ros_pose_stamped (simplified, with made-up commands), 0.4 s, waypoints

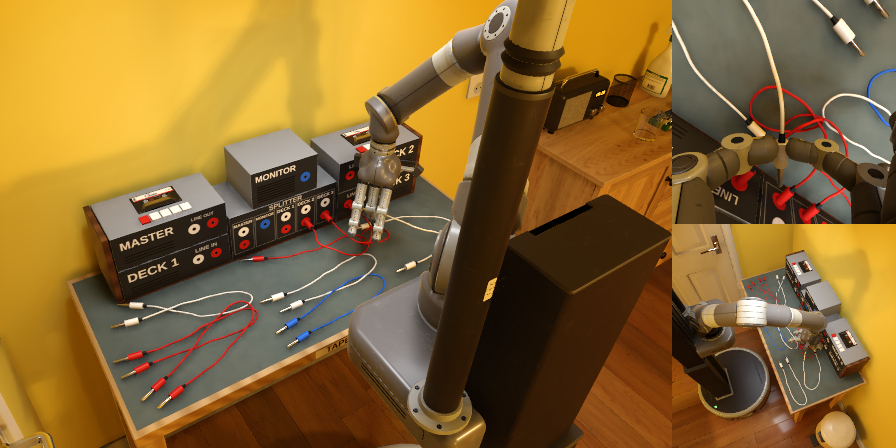R 537 -194 90, -4 4 -100, -63 77 6, 6, tips 0 -17 158, 30 109 169, 0 12 161, -30 111 168. Camera -363 570 996, 63 -45 -63, -55 -83 4
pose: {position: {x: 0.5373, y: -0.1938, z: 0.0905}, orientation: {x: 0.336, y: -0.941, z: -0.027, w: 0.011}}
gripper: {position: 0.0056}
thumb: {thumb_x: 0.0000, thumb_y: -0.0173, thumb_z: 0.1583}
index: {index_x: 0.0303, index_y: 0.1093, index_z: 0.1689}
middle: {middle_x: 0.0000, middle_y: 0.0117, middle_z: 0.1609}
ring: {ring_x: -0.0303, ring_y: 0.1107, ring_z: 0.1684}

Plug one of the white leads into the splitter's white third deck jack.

pose: {position: {x: 0.5505, y: -0.1346, z: 0.1032}, orientation: {x: 0.103, y: -0.994, z: -0.029, w: 0.005}}
gripper: {position: 0.0000}
thumb: {thumb_x: 0.0000, thumb_y: -0.0043, thumb_z: 0.1504}
index: {index_x: 0.0303, index_y: 0.1064, index_z: 0.1701}
middle: {middle_x: 0.0000, middle_y: -0.0083, middle_z: 0.1469}
ring: {ring_x: -0.0303, ring_y: 0.1137, ring_z: 0.1654}
